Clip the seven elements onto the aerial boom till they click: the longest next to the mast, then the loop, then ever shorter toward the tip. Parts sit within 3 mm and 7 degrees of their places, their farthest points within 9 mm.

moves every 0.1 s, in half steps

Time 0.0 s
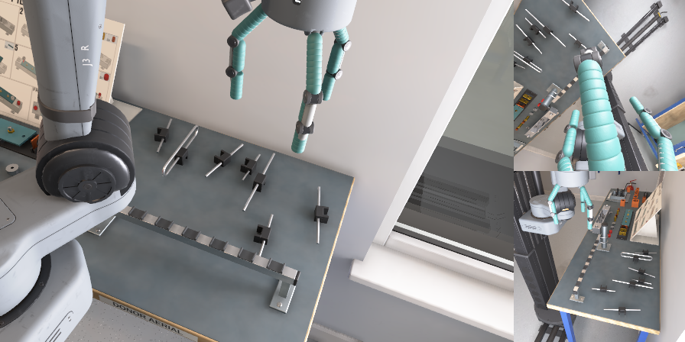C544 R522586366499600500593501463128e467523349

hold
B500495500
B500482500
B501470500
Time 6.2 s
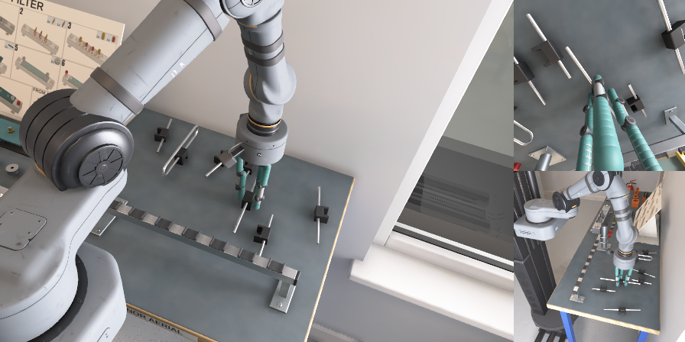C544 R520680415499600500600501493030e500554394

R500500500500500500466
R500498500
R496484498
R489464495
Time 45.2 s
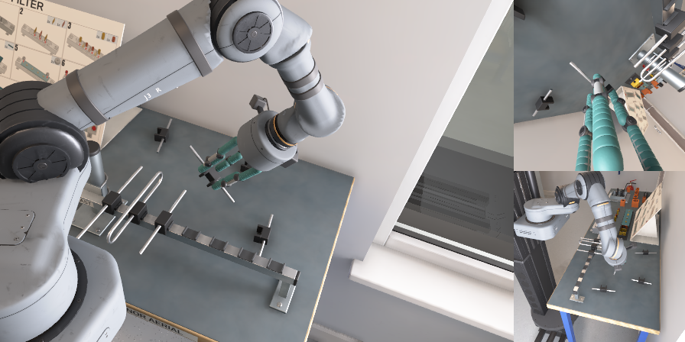C544 R498663413442578524456496410037e505561379

R494486460549446503500
R494488460551446503500
R494488460553448503500
R494488460555452503500
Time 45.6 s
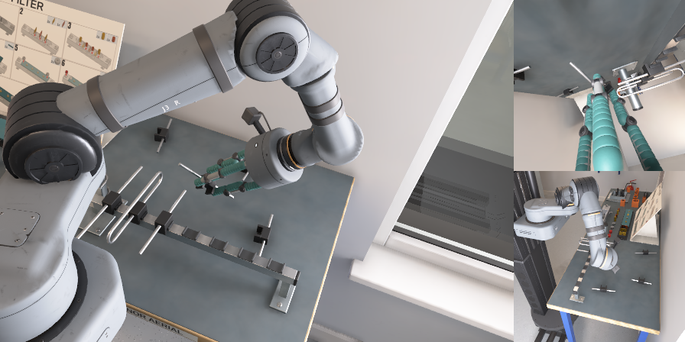C544 R497660404431567527494533406037e514564373

R494488460556454500500
R494486460560456500500
R494486460560458500500
R494488458562460500500e537528470
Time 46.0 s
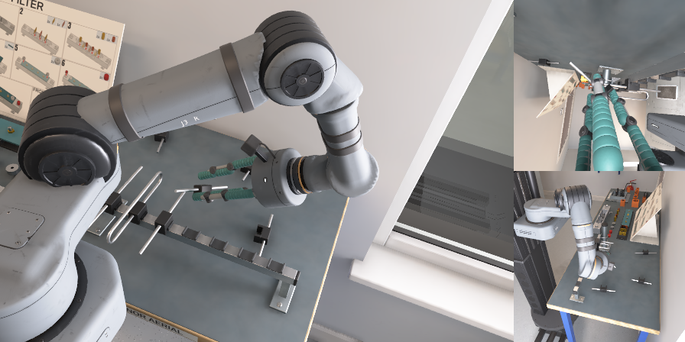C544 R495657395421554530523570432037e522567366

R493488454562464500500e537530466
R491488447560468500500e534522460
R492488437552474499500
R491490433538480498500
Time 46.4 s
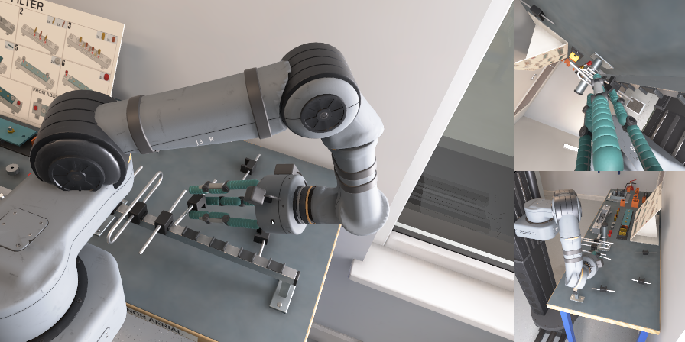C544 R494654383415541532535591476037e529572357

R490498443520488500500
R492506459
R496508478
R499504494500500500500
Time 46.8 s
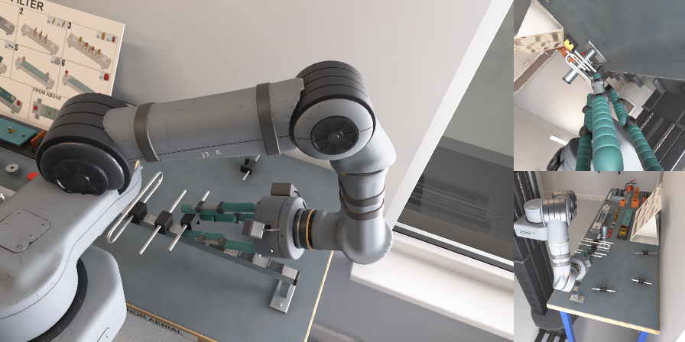C544 R492655374413538532535593486037e532573350

hold
R500500500
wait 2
R502506500
R504514500502500498500
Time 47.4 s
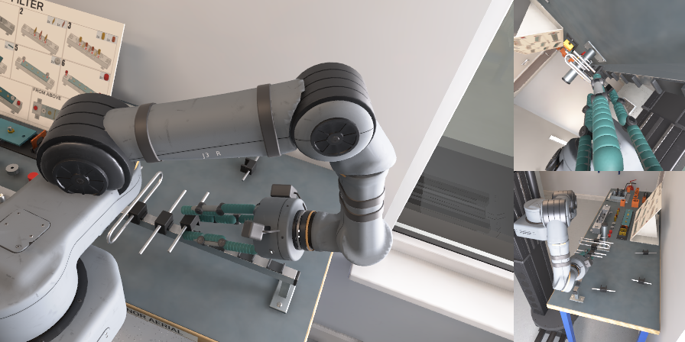C544 R492655374413538532536593487037e532573350

R502518500
R500518500
R500518500
R500518500
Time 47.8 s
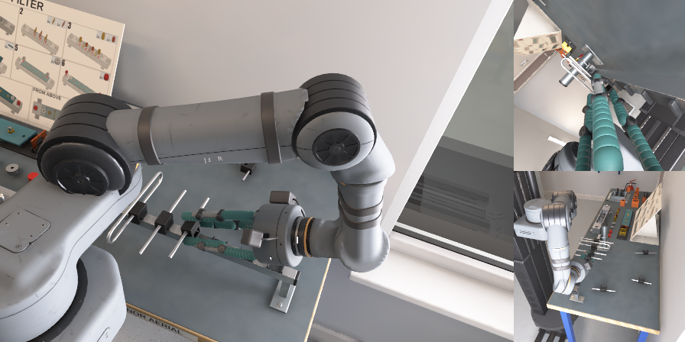C544 R492659374413538532536592487037e534577350

R500518500
R500518500
R500516500
R498520500
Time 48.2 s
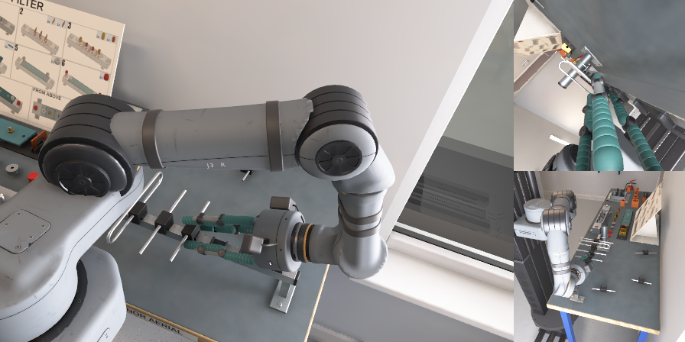C544 R492662374413537533534593488037e535580349

R498524500
R500524500
R500524500
hold
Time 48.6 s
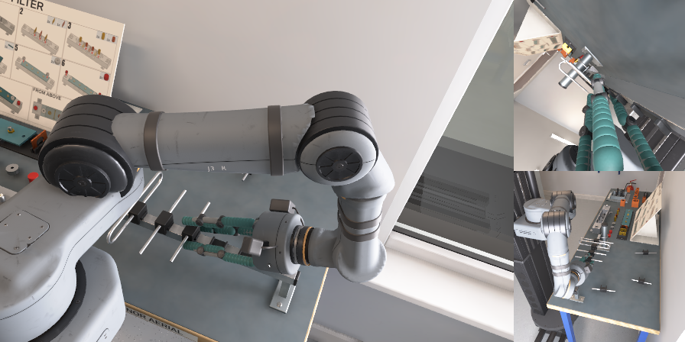C544 R492663374413535533533594488037e536582349

hold
hold
R500510500
R500498500
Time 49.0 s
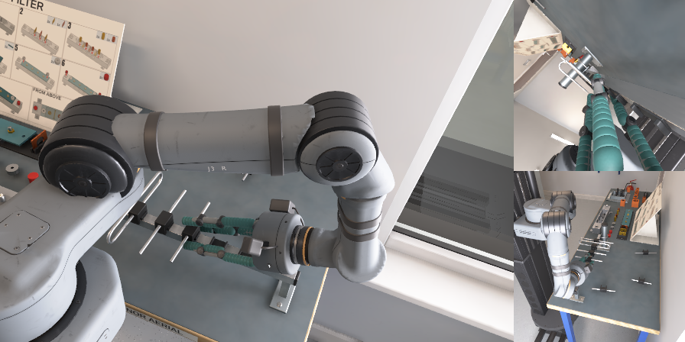C544 R492663374413536533534593488037e535581349

R500496500
hold
hold
hold
hold
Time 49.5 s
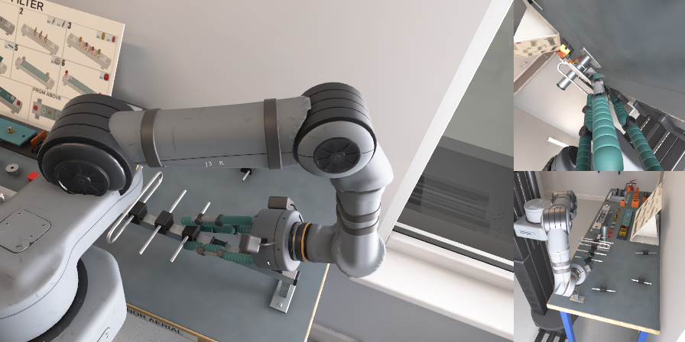C544 R492663374414539532536592487037e534579350

hold
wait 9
R502496500500498500513
hold
hold
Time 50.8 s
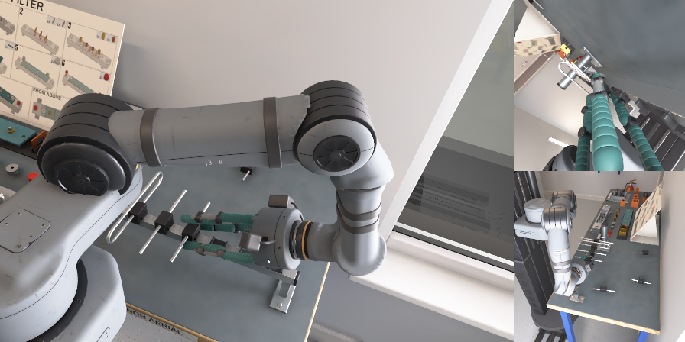C544 R492662374413539532536592487045e534579350

hold
R500502498
hold
R502500498
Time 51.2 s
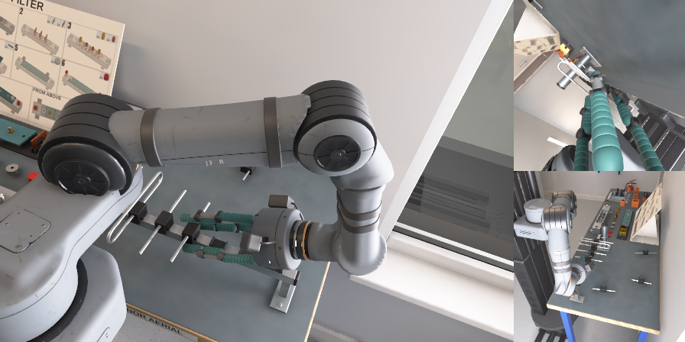C544 R492662374413539532536592487050e534579350

R514490495
R527476493498502500500
R536446498488506499500
R537420508474510499500
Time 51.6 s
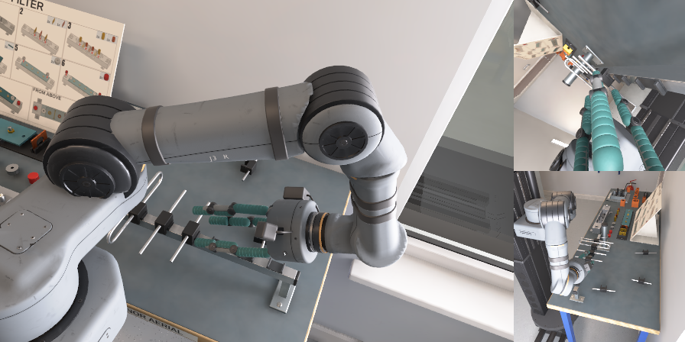C544 R499653373415542532537591480050e534573349

R522424534459518496500
R504442558449526495500
R491464569443532494500
R483482568441538494500
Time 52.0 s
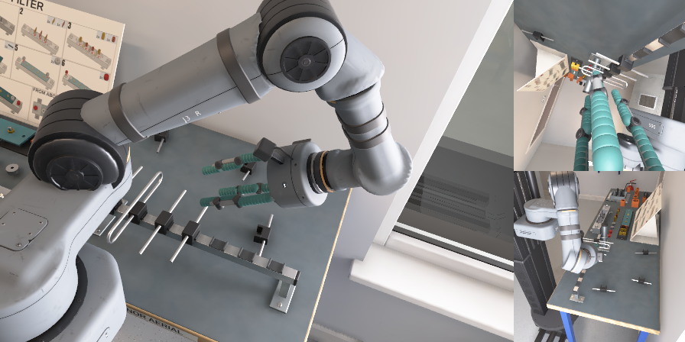C544 R499642386424558529532572439050e520556358

R479494568441542494500e412462549
R479502566443544492500
R475508567447546489500
R474512565449550489500
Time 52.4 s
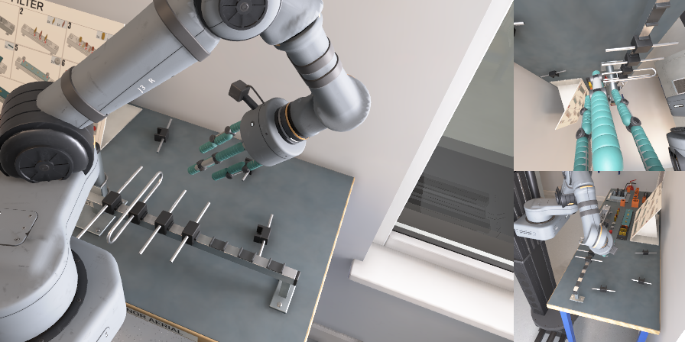C544 R494643400437574524509537408050e502548369

R474514563451554489500
R472514563454556487500
R472516563456556484500
R472518563460558484500
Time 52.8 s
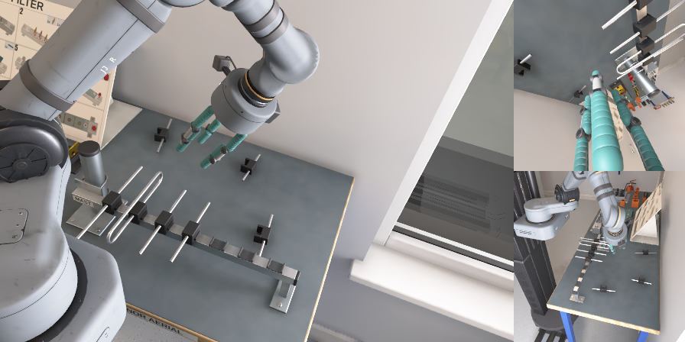C544 R488647414454587518470504405050e485545377

R472520563464562484500
R472520561466564483500
R472520561470564481500
R472522561472564481500
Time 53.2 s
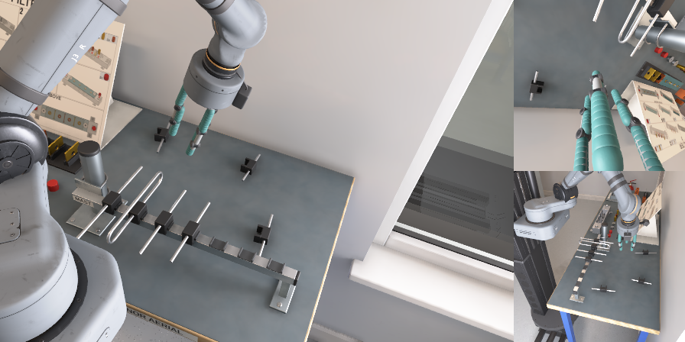C544 R482652428474596511429489430050e470544386

R470524559476566480500
R472524559480566478500
R470524559483568476500
R468526564487566475500e436536543
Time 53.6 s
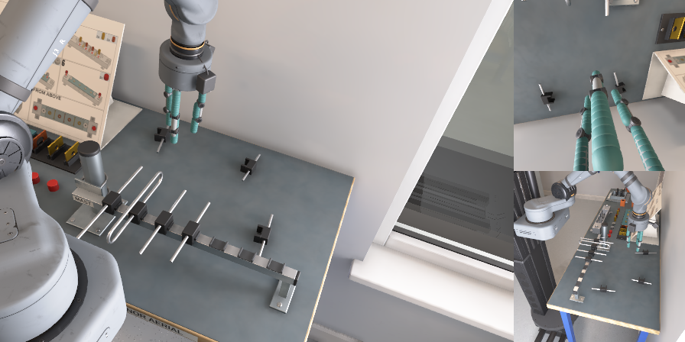C544 R476657442494600504403495475050e458548395

R463532570492560477500e441552552
R459538574494552481500e450560557
R461540574497536486500e461562554
R465538568499520492500
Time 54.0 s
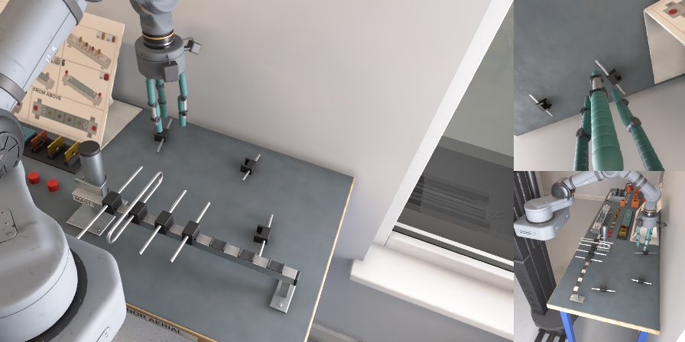C544 R467665458507600499401507507050e447561408

R473532551
R483526534
R492514517
hold
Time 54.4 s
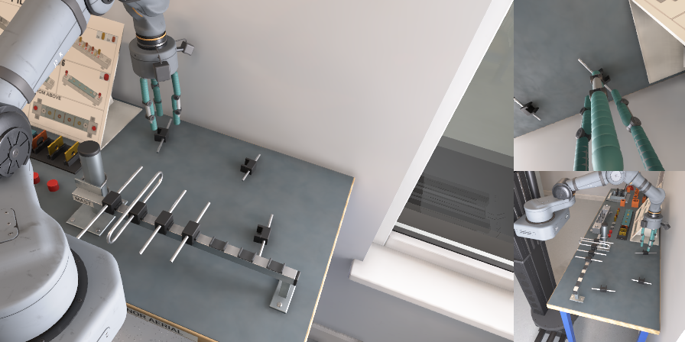C544 R463670464508600498401508509050e445570414

hold
R502500500
R502502500
R504516500502500500500
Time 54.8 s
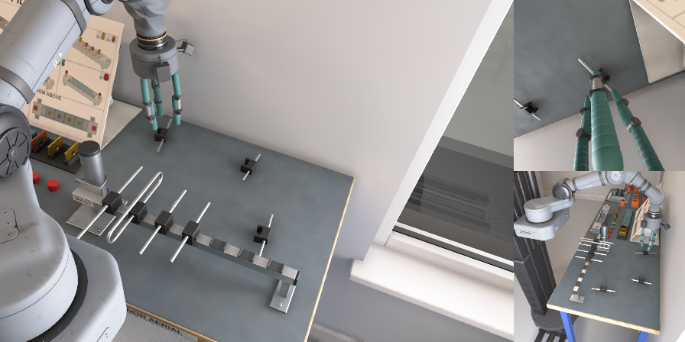C544 R464670464508600499401508509050e445569414

R504530500
R502536498
R502538500
R500530500
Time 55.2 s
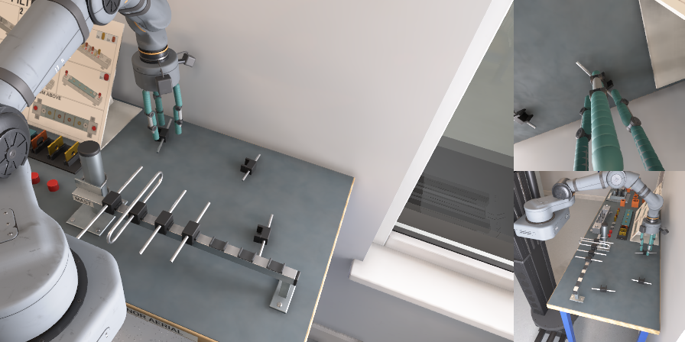C544 R464678464508600499401508509050e446574415

R500518500
R500506500
R500502500
hold
hold
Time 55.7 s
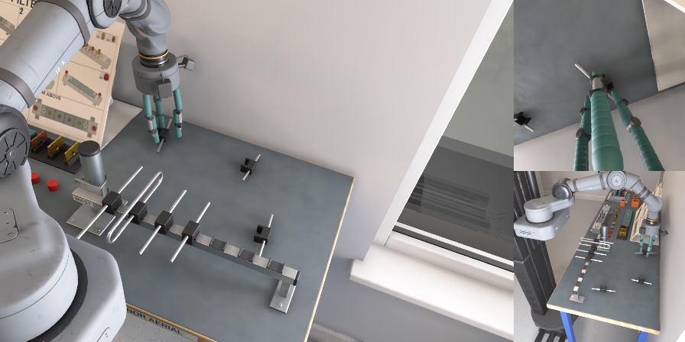C544 R464680464508600500401508509050e446575416

R500502500500500500460
R500504500500500500460
R500502500500500500460
R500500500500500500460
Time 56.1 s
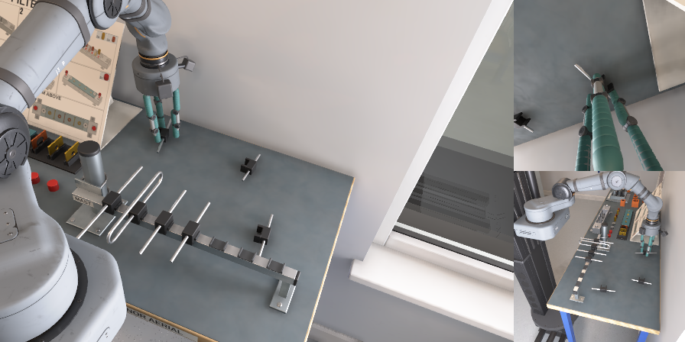C544 R464680464508600500401508509039e446576416

R500500500500500500461
R500496498
R502482496
R507464485500498502500
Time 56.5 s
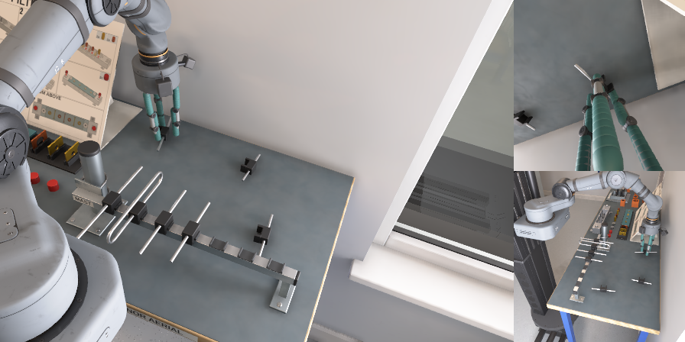C544 R464679464508600500401508509037e446574415

R518450460501484506500
R532442438503470512500
R535448432506454518500
R532460434506444521500
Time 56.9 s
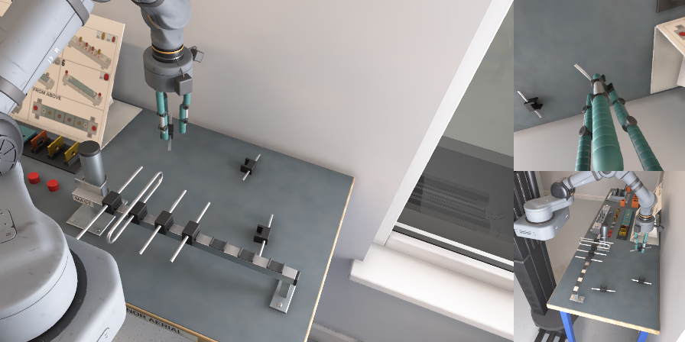C544 R470666451497600505402498482037e451559405

R528472441510438523500
R529476445514434523500
R527478445518434522500
R527480445520436522500
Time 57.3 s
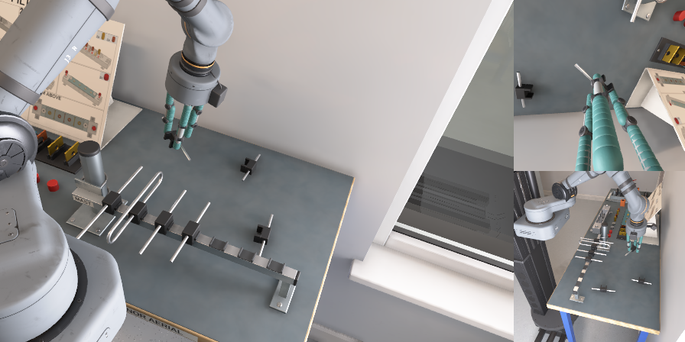C544 R476661440480597511419490442037e464551395

R527482445524436520500
R527482445528438519500e563502464
R527482445532438517500
R526484443536440516500
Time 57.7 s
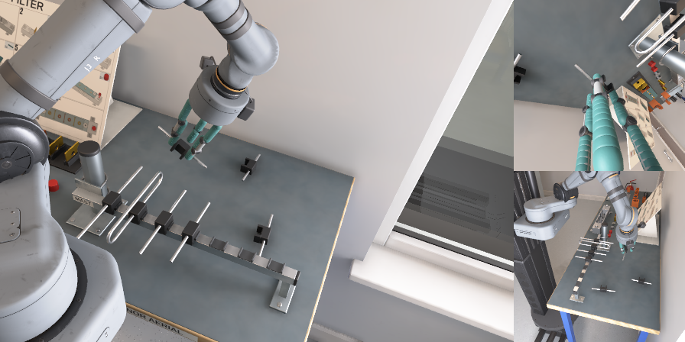C544 R482656426458589518461500408037e477550387

R528486443540442514500
R528488443542442514500
R526488443544444514500
R526488443545446511500
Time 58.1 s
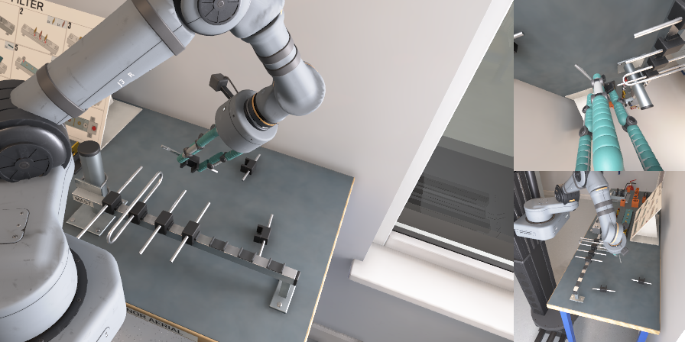C544 R487654415442578524496526404037e494553379

R526488443549450511500
R526490443551452511500
R526490441553454511500
R526492441557458508500
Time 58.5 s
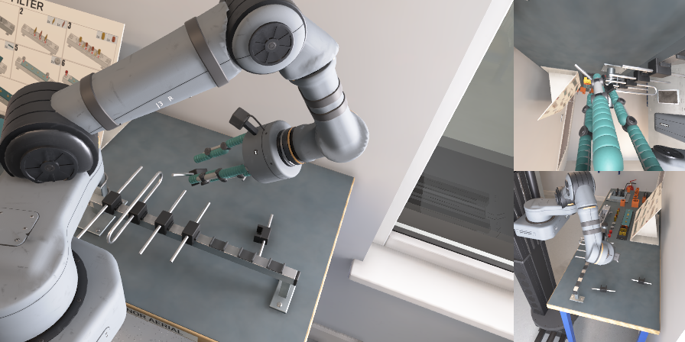C544 R493651402427563528525562425037e511559371

R528494441559462508500
R528494437559464508500
R531498427555468507500
R532502420551474505500
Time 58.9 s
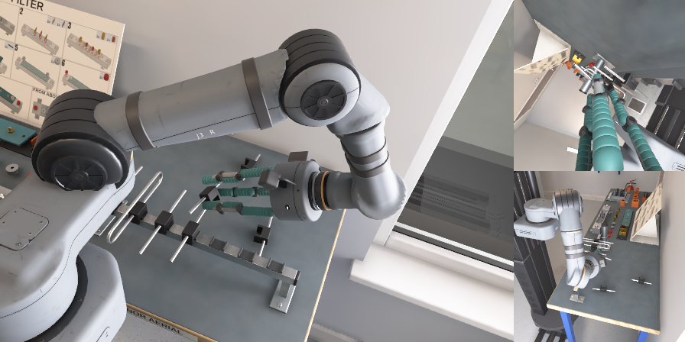C544 R501650385416543532536589473037e528568359

R530508419536484502500
R527514425518492500500
R514520442508496499500
R504522461
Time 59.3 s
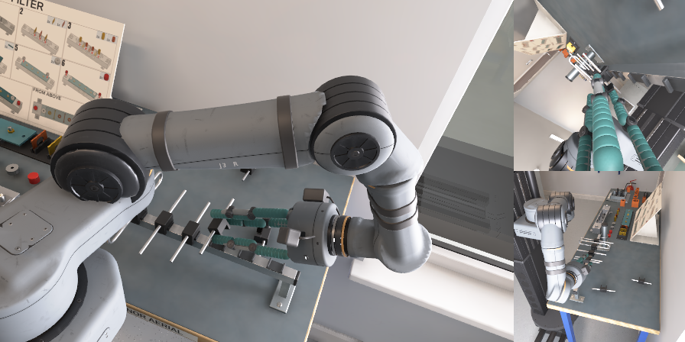C544 R505653370414538533536593488037e538575347

R500514482498498500500
hold
hold
hold
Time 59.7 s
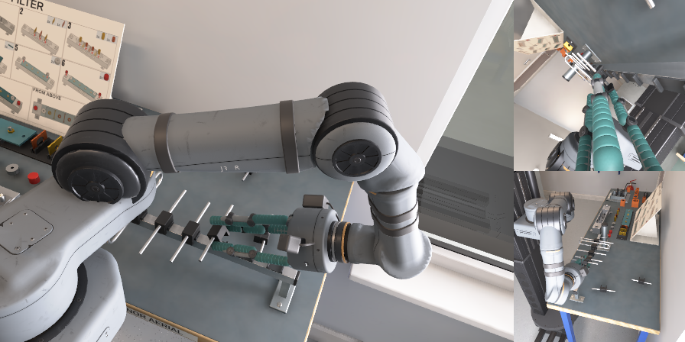C544 R505655369413538532536592487037e539576346

hold
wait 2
R502504500
R504508502
R502512502
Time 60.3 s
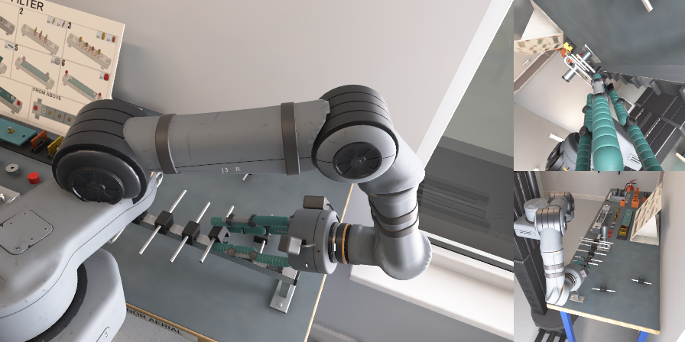C544 R506656369413538532536593487037e539577346

R500514500
R500516500
R500516500
R500514500
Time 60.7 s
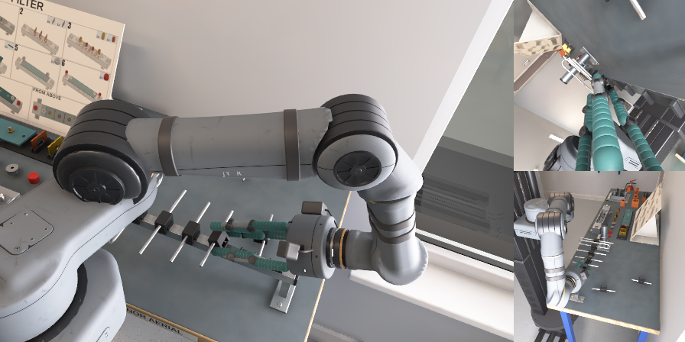C544 R505659369413538532536593487037e540580346

R500514500e496512500
R500516500e498514500
R498516500e498514502
R498522500
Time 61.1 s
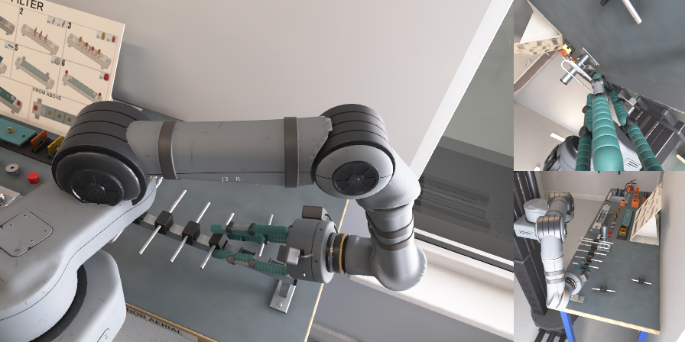C544 R506661369413536533534593487037e540583345

R498528500
R498526500
R500524500
hold
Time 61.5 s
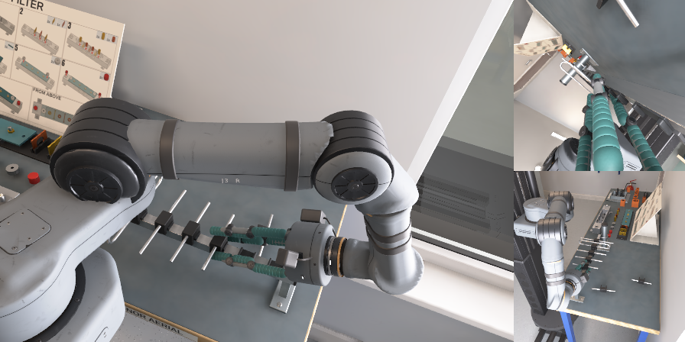C544 R505662369412535533533594487037e541585345

hold
hold
R500510500
R500498500
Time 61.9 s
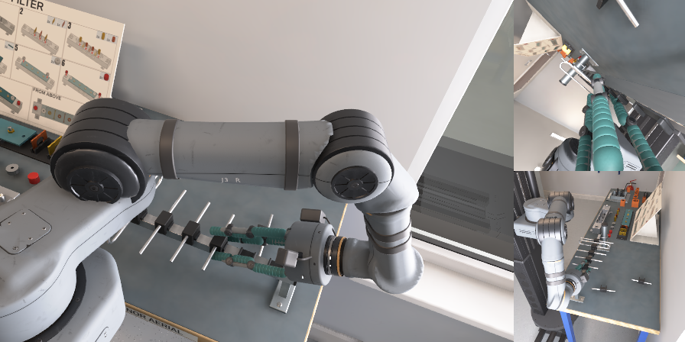C544 R505662369413536533534593487037e540585345

R500496500
hold
hold
hold
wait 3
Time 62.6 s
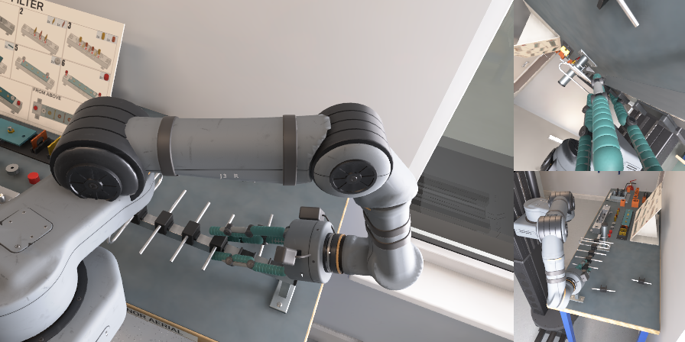C544 R505662369413538532536592487037e539583346

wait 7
R502496500500500500512
hold
hold
hold
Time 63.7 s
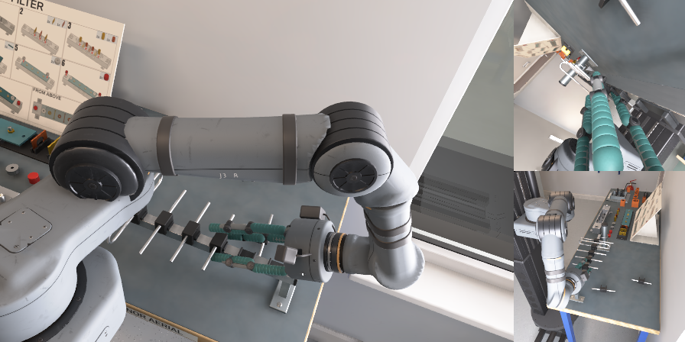C544 R505662369413538532536592487049e540583346

R502500498
R512492495
R523482492496502498500
R530472495472512499500
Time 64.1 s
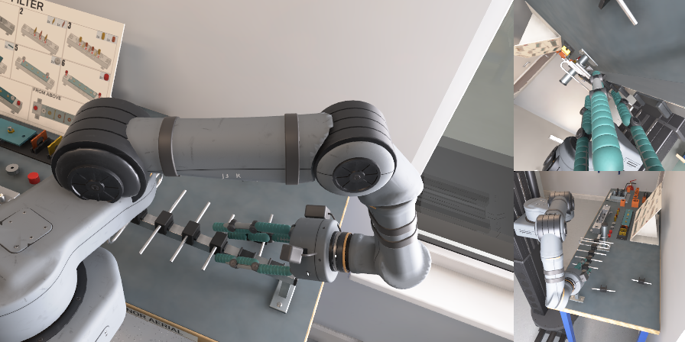C544 R508660368414539532536592485049e540581345

R528466501446524501500
R519470508436532500500
R515480513434536501500
R516488515434538501500
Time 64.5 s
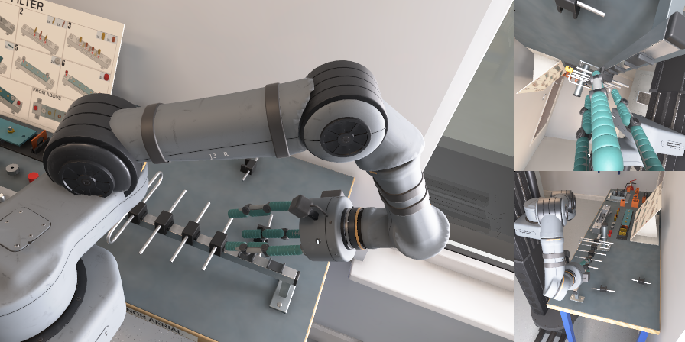C544 R513654369420551530529578445049e533570348

R516494518436540498500e454470527
R514498521439544496500e452476525
R512500521441546496500
R514504521441548496500
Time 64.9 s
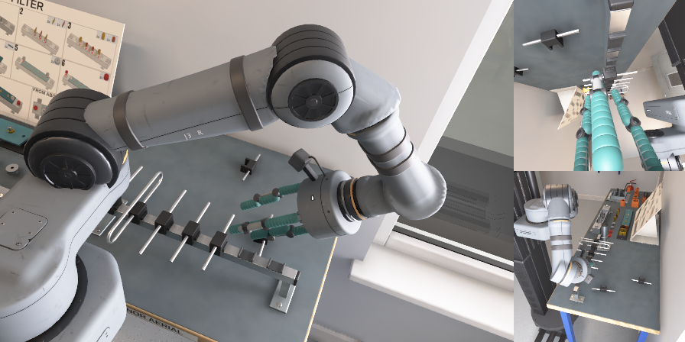C544 R516653373430566526505542409049e524563354

R514508521443552496500
R514510521447554495500
R512512519449556493500
R512514519451558491500
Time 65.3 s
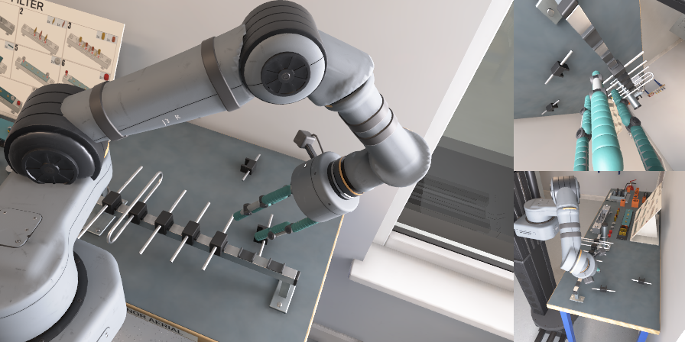C544 R519655378443579520463497407049e515560359

R512516519453560491500
R512516519457562490500
R512516517459564488500
R512516515461566488500
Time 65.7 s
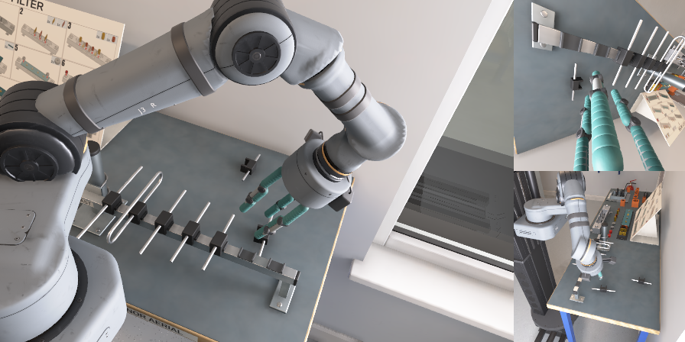C544 R522658382455588515429475434049e507558363

R512516515465566488500e458500518
R514518515468566485500e457502516
R514522515470568483500
R514524517474564485500
